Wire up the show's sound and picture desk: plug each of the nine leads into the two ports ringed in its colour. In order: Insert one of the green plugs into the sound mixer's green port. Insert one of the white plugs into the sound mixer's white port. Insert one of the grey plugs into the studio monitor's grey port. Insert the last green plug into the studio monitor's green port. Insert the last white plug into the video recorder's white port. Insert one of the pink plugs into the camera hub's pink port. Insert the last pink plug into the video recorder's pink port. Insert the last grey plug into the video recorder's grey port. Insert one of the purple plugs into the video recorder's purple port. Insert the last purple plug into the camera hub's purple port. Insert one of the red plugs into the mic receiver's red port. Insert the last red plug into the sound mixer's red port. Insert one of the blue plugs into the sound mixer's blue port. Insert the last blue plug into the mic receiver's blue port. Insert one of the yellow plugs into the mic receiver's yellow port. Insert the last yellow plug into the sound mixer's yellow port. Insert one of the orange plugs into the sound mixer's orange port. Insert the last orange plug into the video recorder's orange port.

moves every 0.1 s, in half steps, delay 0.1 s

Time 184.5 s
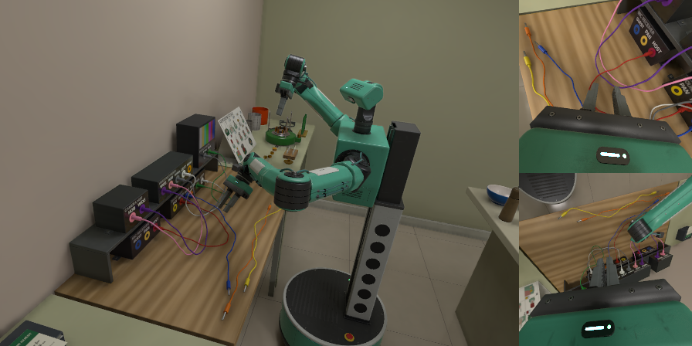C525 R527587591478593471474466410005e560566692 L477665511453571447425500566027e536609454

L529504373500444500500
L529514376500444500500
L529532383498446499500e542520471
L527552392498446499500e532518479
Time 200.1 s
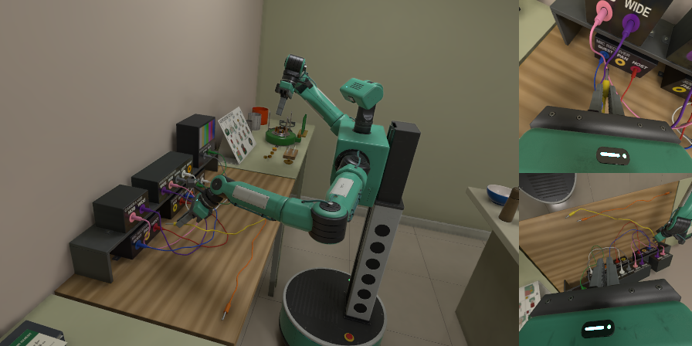C525 R527587591478593471474466410005e560566693 L435667493430571505507500600011e551619443

L441570522502530501500
L465584512499512502500
L481574506
L489554505
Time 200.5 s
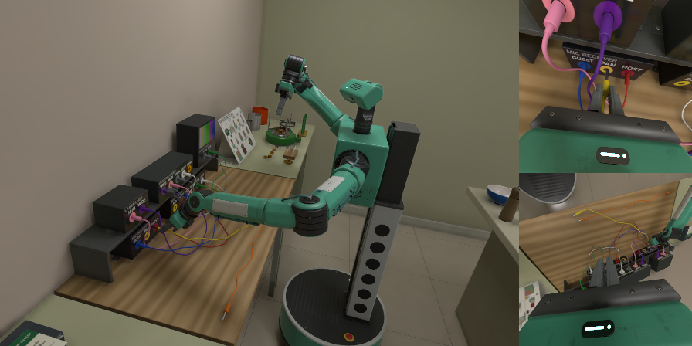C525 R527587591478593471474466410005e560566693 L423681497432571518526500597011e542621448

L493530503
L499514502e487498511
hold
hold
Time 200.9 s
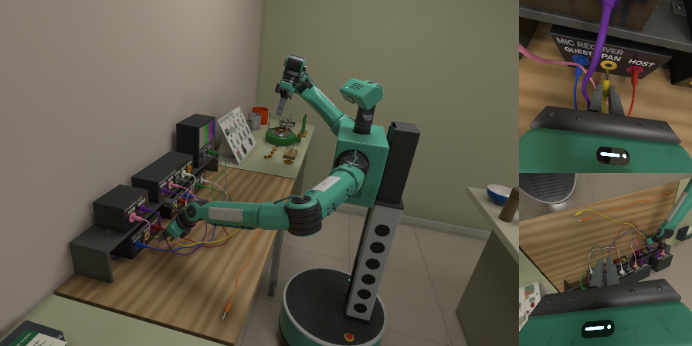C525 R527587591478593471474466410005e560566693 L421687497432571518526500597011e540621450

hold
hold
L500496503
L497496505
L494496505
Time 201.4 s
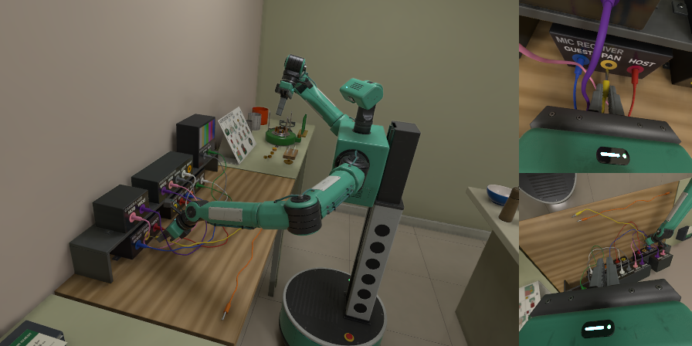C525 R527587591478593471474466410005e560566693 L421687498432571518525500597011e539621450

L491496506
L489496505
L489498505
L495498504
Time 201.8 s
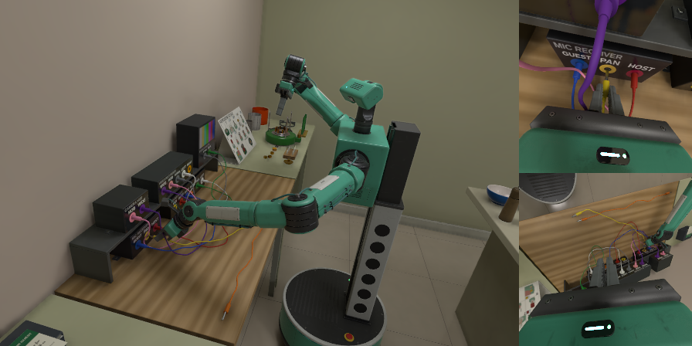C525 R527587591478593471474466410005e560566693 L418687499432571518526500597011e537621452

hold
hold
L493496503503500500500
L485496507
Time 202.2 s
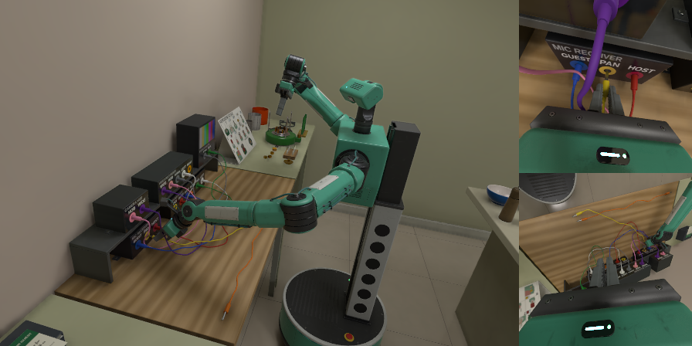C525 R527587591478593471474466410005e560566693 L417687499432571518525499597011e536621452

L480498508
L474496509499500504500
L469496510
L466496510
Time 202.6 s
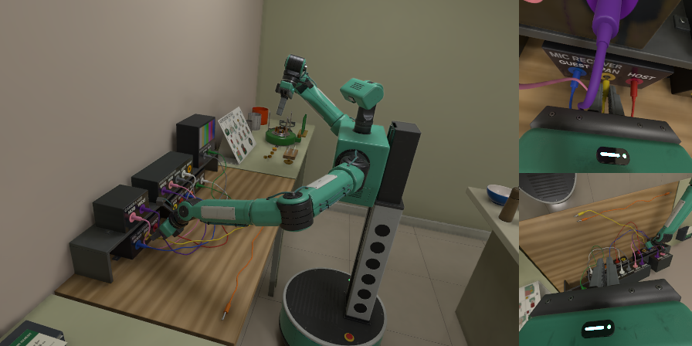C525 R527587591477593471474466410005e560566693 L414687499432571519526499597011e533621455

L469496510
hold
L484496506
hold
L485496507
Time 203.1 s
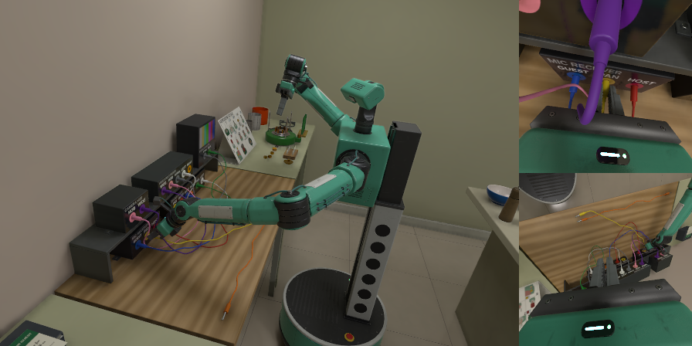C525 R527587591477593471474466410005e559566693 L412687500432571519526499597011e532622456

L496496502
L507496500500498503500
L510496500
hold
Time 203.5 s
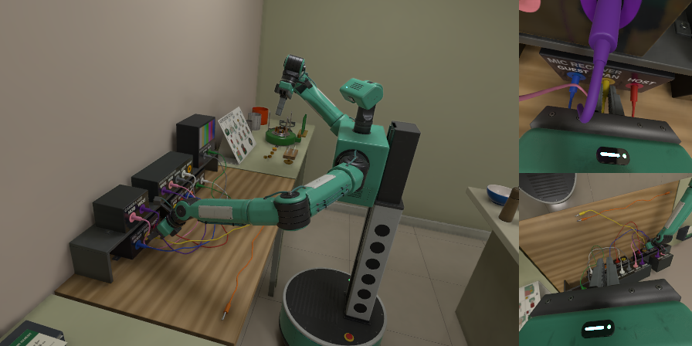C525 R526587591478593471474466410005e560566693 L412687500432571519526499597011e533621455

hold
hold
L504496501500500500500 B500500500
hold
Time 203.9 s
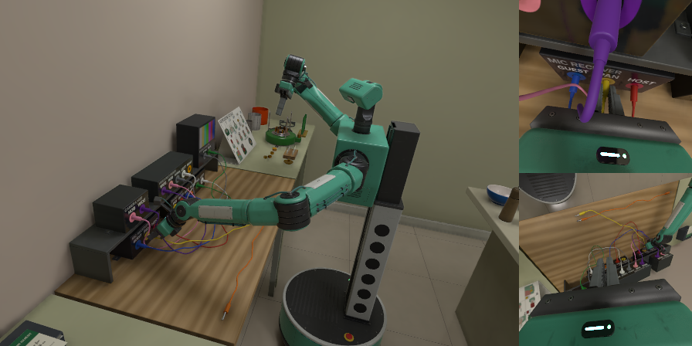C525 R526587591478593471474466410005e560566693 L412687500432571519526499597011e533622455

hold
hold
L503496502
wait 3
L504496501500500500517
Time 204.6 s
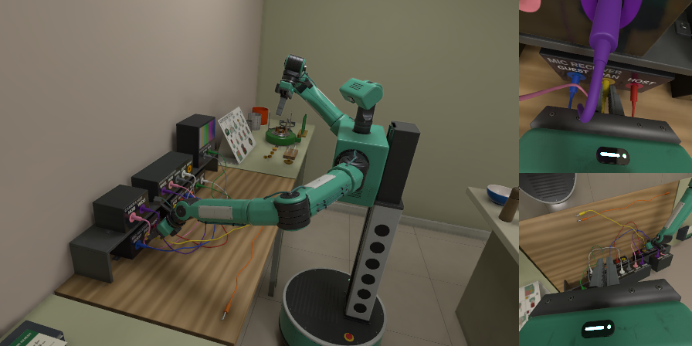C525 R526587591478593471474466410005e560566693 L412687500432571519526499597011e533622455

hold
hold
L510492500
L524482497
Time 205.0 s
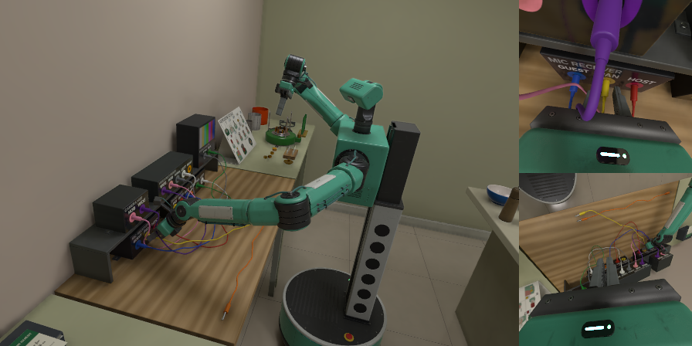C525 R526587591478593471474466410005e560566693 L413687500432571519526499597028e533621455

L549462490
L577440481
L597430478499510502500
L607430480500524500500
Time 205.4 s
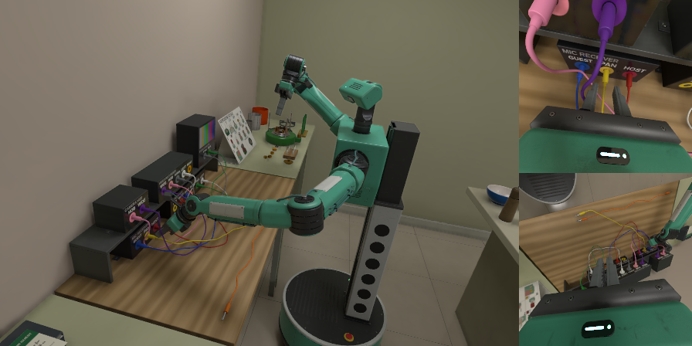C525 R527587591478593471474466410005e560566693 L427677496432571520528500596028e547620445

L612438494500534500500
L617448514500540500500
L618462542500542500500
L613474565500542500500
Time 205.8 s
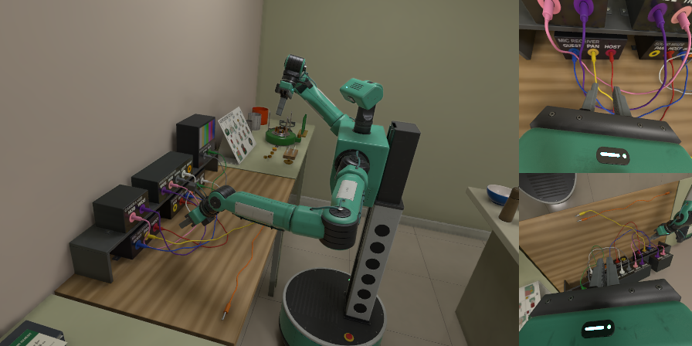C525 R527587591478593471474466410005e560566693 L450666498439570537552500586028e567622436

L609488582500542500500
L606496590501542498500
L603498593501542498500
L603498593500542500500e514506498
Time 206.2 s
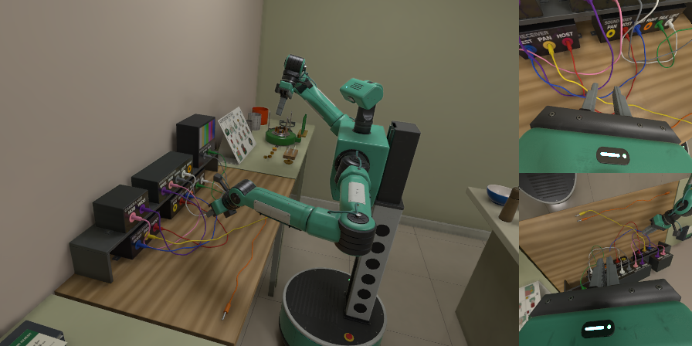C525 R526587591478593471474466410005e560566693 L472665516452570553574500567028e575623434

L605498591500542500500e507508500
L605498591501542498500e502504501
L605498591501542498500e493498503
L605500591500542500500e484498506
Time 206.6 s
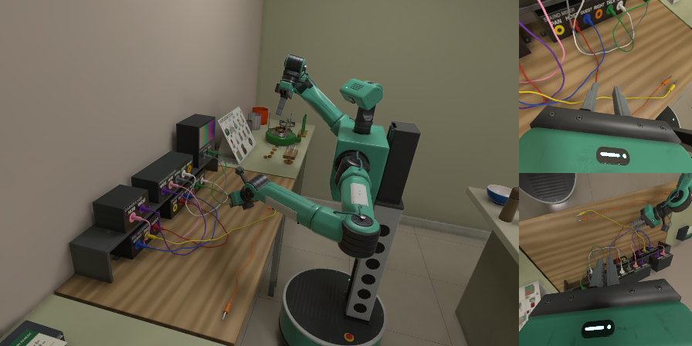C525 R527587591478593471474466410005e560566693 L493664534469570564590500543028e576624434

L605502591500542500500
L605506591500542500500
L601522586501542498500
L593540583501542498500
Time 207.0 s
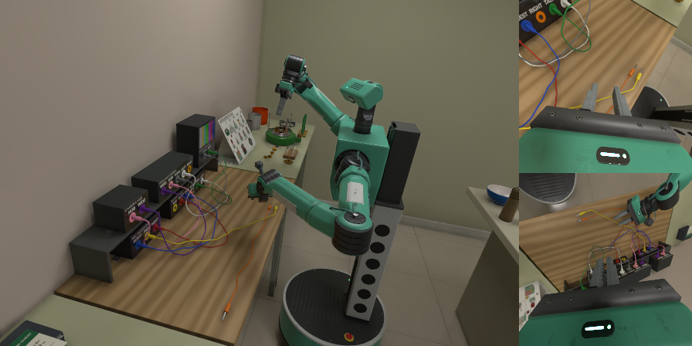C525 R527587591478593471474466410005e560566693 L514667552489570570599500515028e569623435

L583560576500540500500
L572574568500538500500
L557572555500532500500
L540560541500520500500e434502531
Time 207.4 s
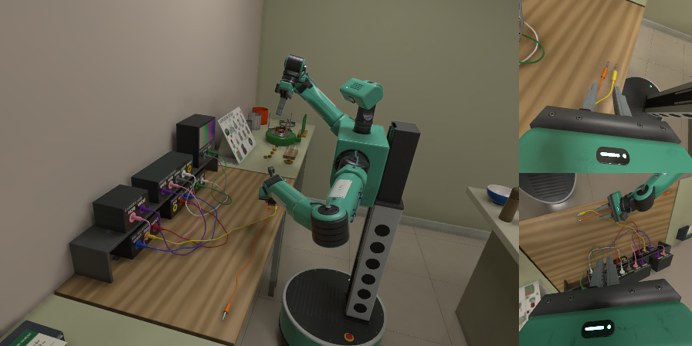C525 R526587591478593471474466410005e560566693 L529681566509570571599500488028e553623442

L528540527500510500500e455498522
L517520514500504500500
L508506506
hold
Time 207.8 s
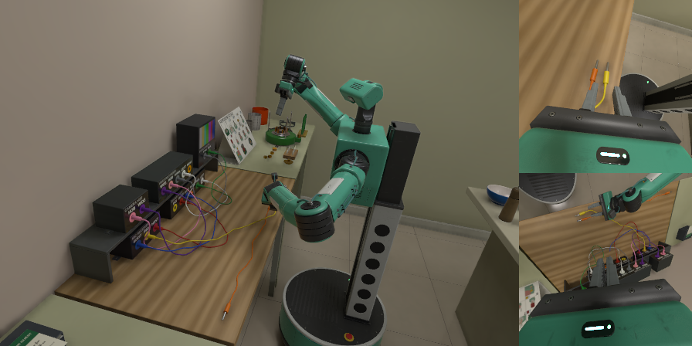C525 R527587591478593471474466410005e560566693 L532687570512570570599500483028e547623445

hold
L504506515499500502494
L508512527
L509524539497498500500
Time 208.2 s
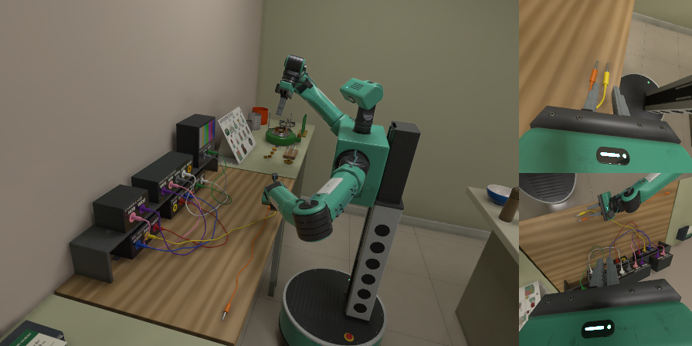C525 R527587591477593471474466410005e560566693 L533688572512571570599500483022e544623447

L510532541
L509532536500498500500
L507526522
L505516511
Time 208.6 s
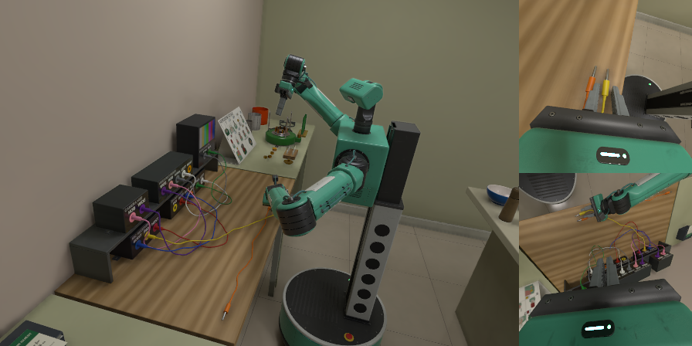C525 R526587591478593471474466410005e560566693 L534695579511571570599500484022e535625453

L504506505
hold
hold
L502502504500500500478
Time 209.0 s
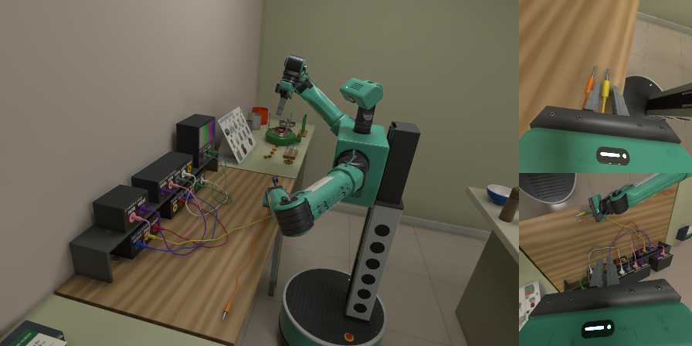C525 R527587591478593471474466410005e560566693 L534695579511571570599500485022e534626454

hold
hold
hold
hold
hold
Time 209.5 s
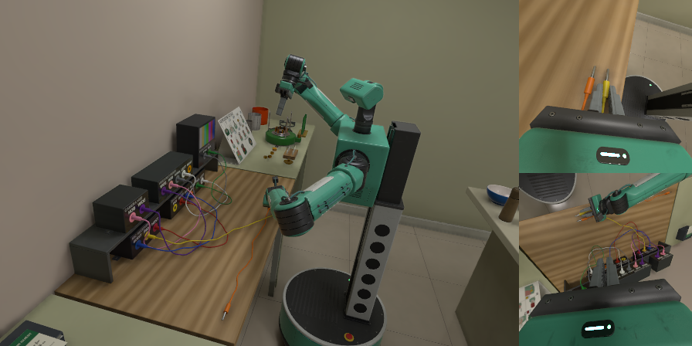C525 R527587591477593471474466410005e560566693 L534695580511571570599500485011e534626454

L498488496
L491470489499498502500
L478436475499488502500
L466410461500476500500
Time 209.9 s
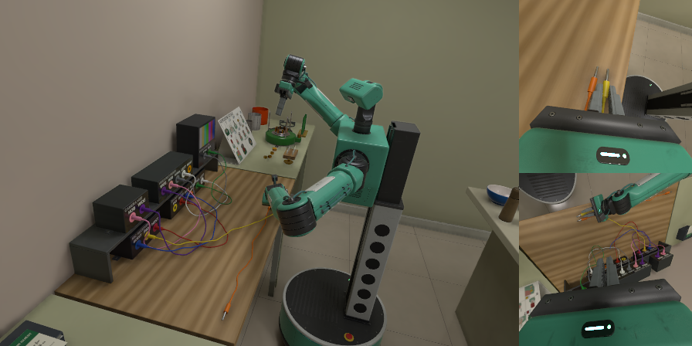C525 R526587591478593471474466410005e560566693 L531689577508571570599500488011e539624450

L453398449500462500500
L442400447500454500500
L420418446500450500500
L400440447500448500500
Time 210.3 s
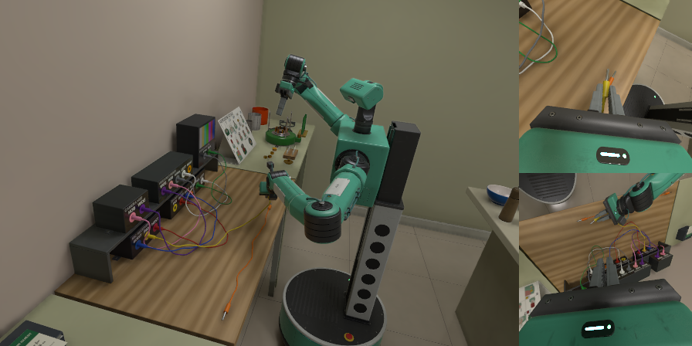C525 R527587591477593471474466410005e560566693 L519670566487571569598500519011e555621441

L385464448502448501500
L379482449500448503500
L377494449499448502500
L377498452499448502500e472488515
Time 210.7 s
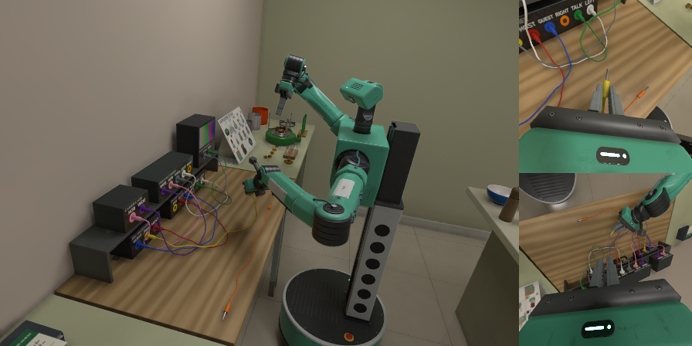C525 R526587591478593471474466410005e560566693 L493665555462571560585500553011e557621440

L375502455499448502500e461482521
L373504462499448502500
L371508475499448502500
L373512489500448500500
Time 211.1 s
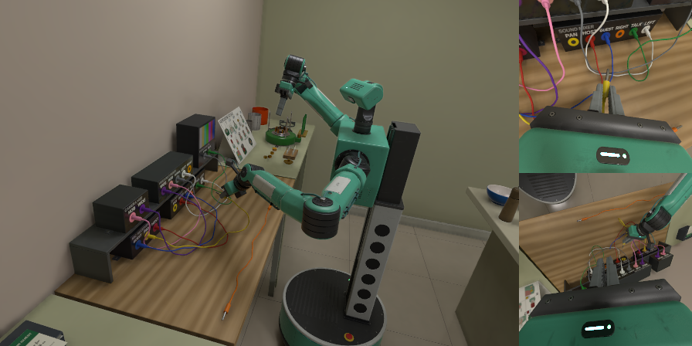C525 R527587591477593471474466410005e560566693 L467666546443571542559500581011e547618445

L376520505499446502500
L381530516499448502500
L402552521499464502500e412506575
L427572520499480502500e436518560
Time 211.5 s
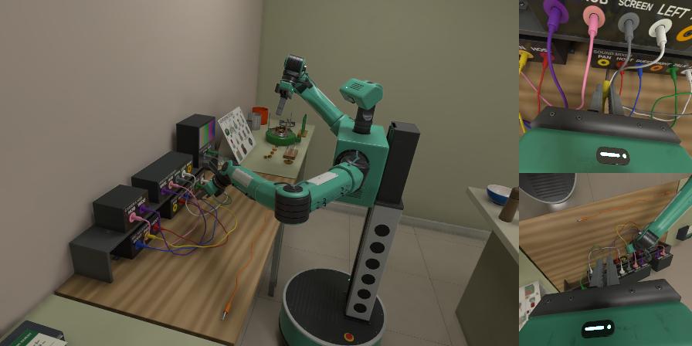C525 R526587591478593471474466410005e560566693 L442673548433571520529500596011e528617459

L456574513e458524542
L476568510e473526528
L491544506e483518517
L498522506500500500500e491510509
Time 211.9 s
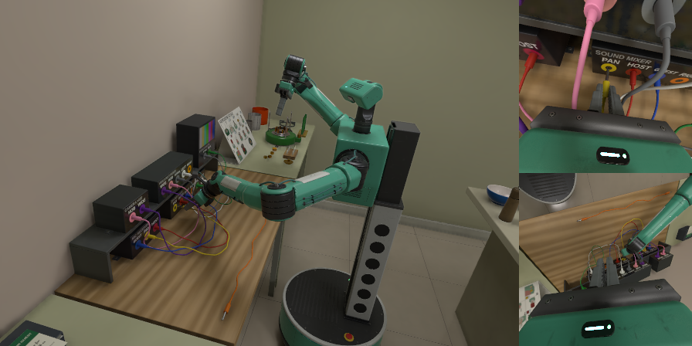C525 R526587591478593471474466410005e560566693 L435686549432571518525500597011e522621465

L502506504e493504507
Le497502505
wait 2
L500498503
L498498503
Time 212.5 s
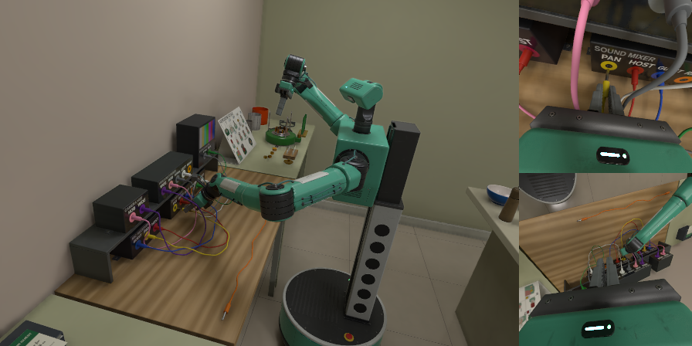C525 R527587591478593471474466410005e560566693 L435687550432571518525500597011e522622466

L494498505
L494498505
L491496506
L490496503
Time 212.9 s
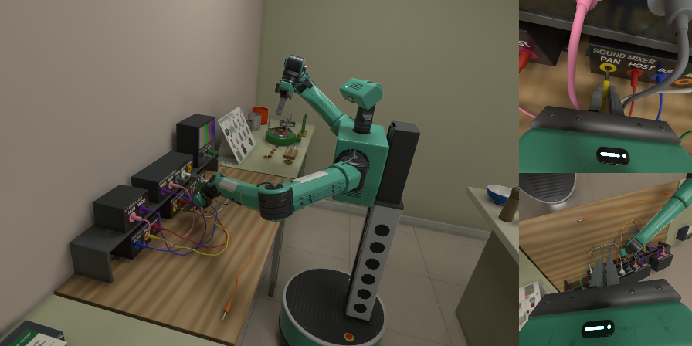C525 R526587591478593471474466410005e560566693 L433687551432571518525500597011e521622467

L493496503
hold
hold
hold
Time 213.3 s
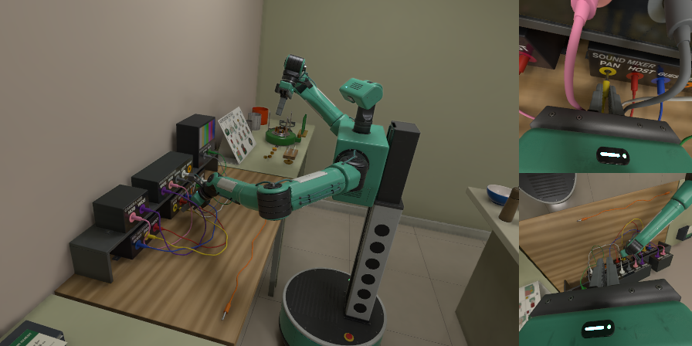C525 R526587591478593471474466410005e560566693 L431687551432571518525500597011e520622468

L495498504
L485496507502500501500
L479496509
L474496509500500503500
L470496511
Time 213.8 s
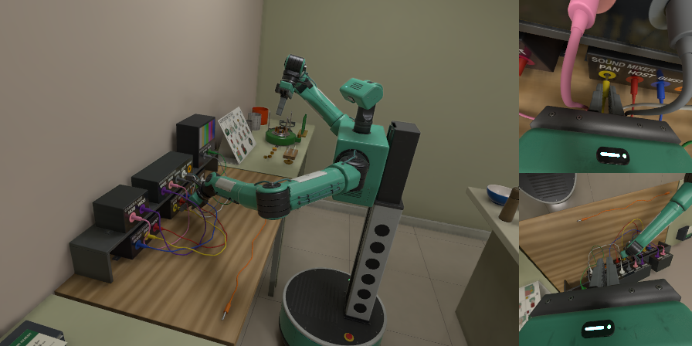C525 R527587591477593471474466410005e560566693 L428687552432571518525500597011e518622470

L468496511
L471496509502500504500
hold
hold
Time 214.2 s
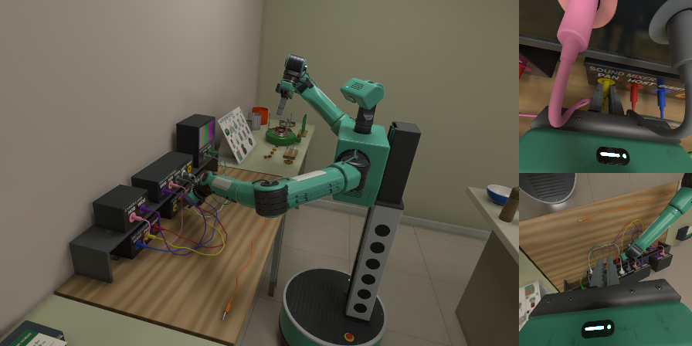C525 R527587591477593471474466410005e559566693 L426687552432571518525500597011e517623472

L482496504501500506500
L484496506
L496496502499500504500
L507496500500500503500
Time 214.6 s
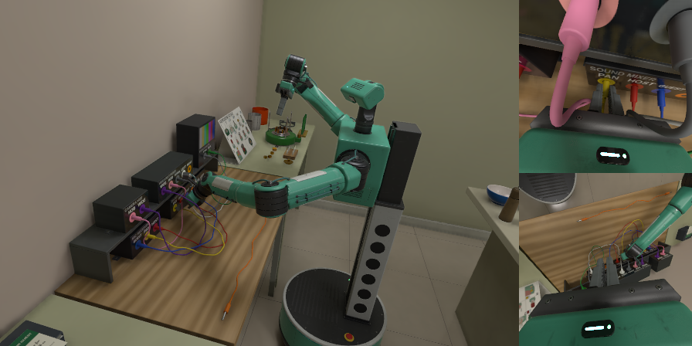C525 R527587591477593471474466410005e559566693 L426687552432571518525500597011e517623472

L509496501
hold
L508496503
hold
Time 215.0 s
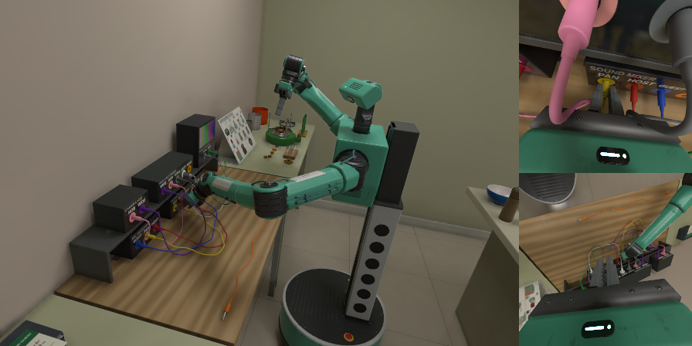C525 R526587591478593471474466410005e560566693 L426687552432571518525500597011e518623471

L504496501
L504496501
hold
hold
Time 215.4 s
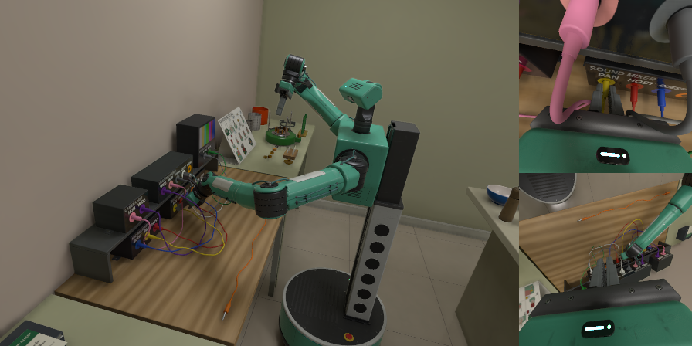C525 R526587591478593471474466410005e560566693 L426687552431570518525500597011e518623471

L502496501
hold
hold
hold
L502498501
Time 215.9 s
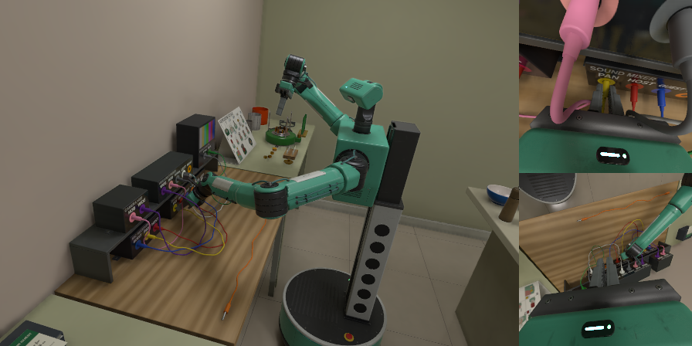C525 R527587591478593471474466410005e560566693 L426687552431570518525500597011e518623471

hold
hold
hold
hold
L502498501500500500517
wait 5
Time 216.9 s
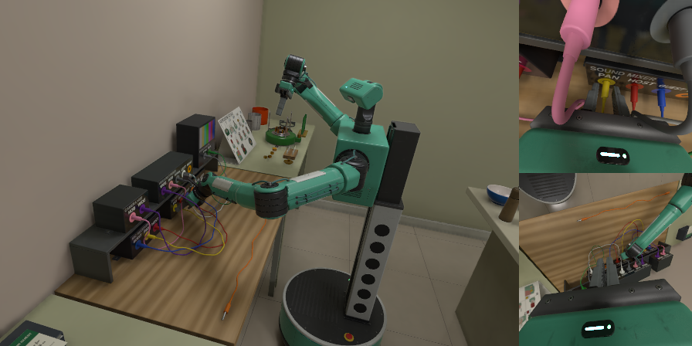C525 R526587591478593471474466410005e560566693 L426688552432570518525499597028e518623471

L510492500
L524482497
L543466491
L570446484500502500500
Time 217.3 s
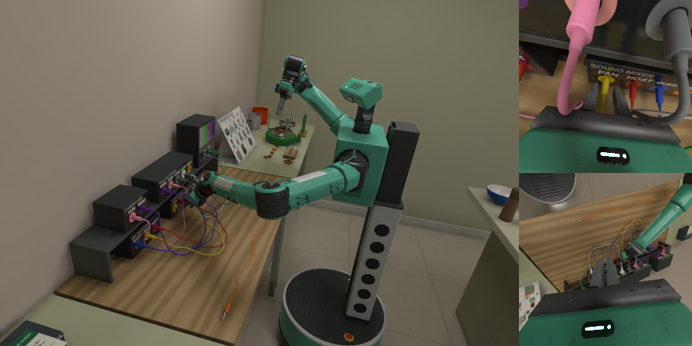C525 R526587591478593471474466410005e560566693 L430684551431570518525499597028e520622468

L593432480500512500500
Re497504500 L604430481498532499500e574474427
L612438486498550499500e586476426
L619448498500560500500e587492432
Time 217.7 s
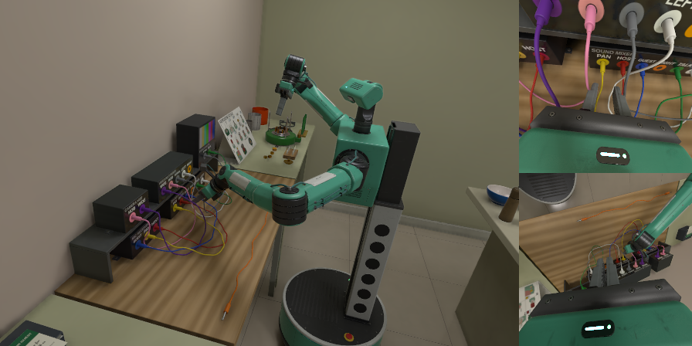C525 R527587591478593471474466410005e560566693 L450671547437571531544500590028e535617453

L624460515500564500500e581502445
L627472529500564500500
L630486541500566500500
L631492546500566500500
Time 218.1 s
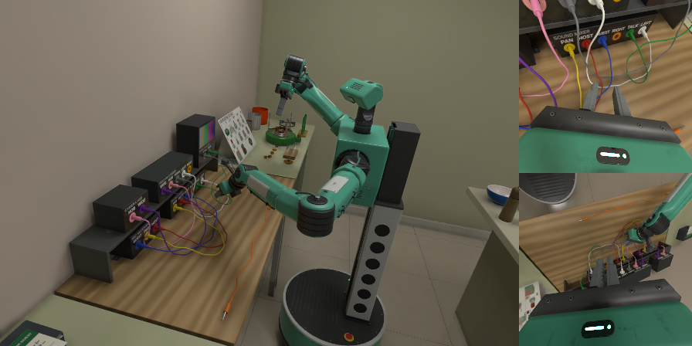C525 R527587591478593471474466410005e560566693 L476665552456571556579500561028e550619443

L630502548500564500500
L629512550500564500500
L623528551500566500500
L615546549500566500500
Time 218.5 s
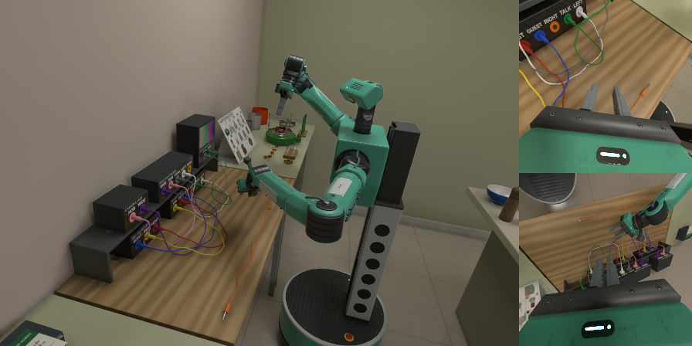C525 R527587591478593471474466410005e560566693 L502668562485571569598501520028e553620442

L603564546501562498500e461504524
L585574538500556497500e450504529
L565568529500544500500e449508530
L545554522500528500500
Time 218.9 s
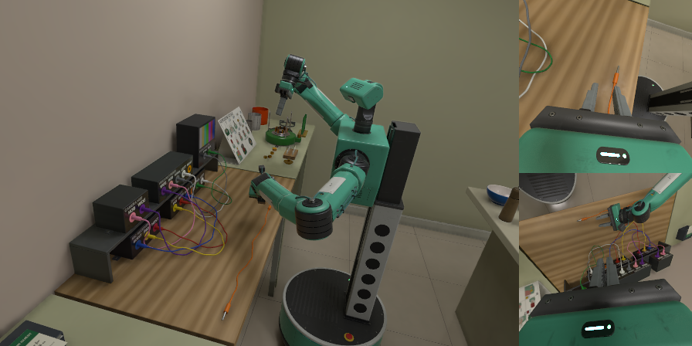C525 R526587591478593471474466410005e559566693 L520682569513571570598500481028e544622446

L530536514500514500500
L517520507500506500500
L508506503
L502500504
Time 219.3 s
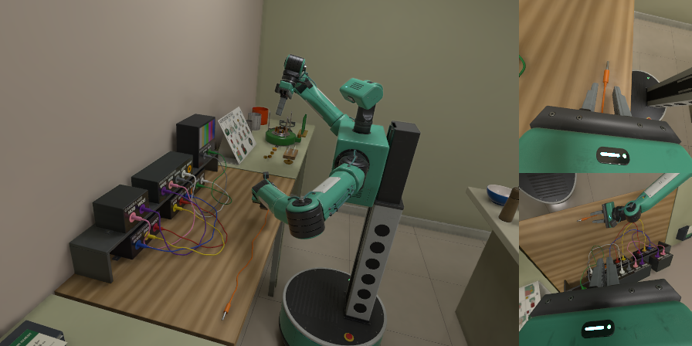C525 R527587591478593471474466410005e559566693 L524687571518570569597500474028e541623448

hold
hold
hold
L505502513
